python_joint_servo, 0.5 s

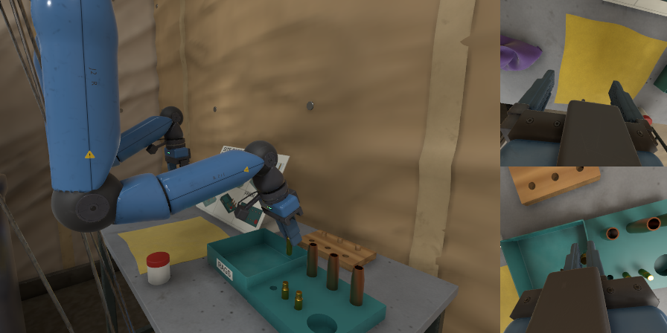R joints 4 -10 114 -1 -78 3, 464 -249 111, 43 -5 -90, -12 -99 0, 14. L joints 0 -8 127 0 -114 0, 382 216 171, 8 0 -100, 0 -100 0, 94. Torso joints 773. Base. Camera -5 -685 399, 60 78 -18, 79 -61 0
right.servo_j([0.075, -0.178, 1.988, -0.019, -1.366, 0.051])
right.gripper.move(0.014)
left.servo_j([0.000, -0.138, 2.215, 0.000, -1.991, 0.001])
left.gripper.move(0.094)
torso.move(0.773)
base.move(0.000, 0.000, 0.000)

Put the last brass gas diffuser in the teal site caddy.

right.servo_j([0.231, -0.386, 2.095, 0.006, -1.272, -0.010])
right.gripper.move(0.000)
left.servo_j([0.000, -0.137, 2.212, 0.000, -1.991, 0.001])
